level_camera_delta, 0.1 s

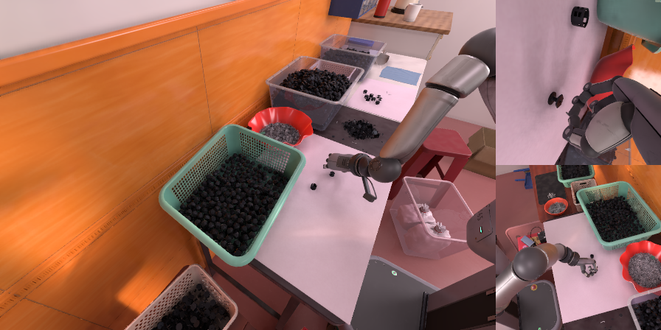R 292 526 517, 27 68 68, -94 3 34, 0, tips 15 33 90, 19 42 92, 5 38 52, -8 36 47. Camera 556, 0 71 70, 100 0 0

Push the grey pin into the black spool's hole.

R504504506479501509501t501505498i499495496m500500500r500500500
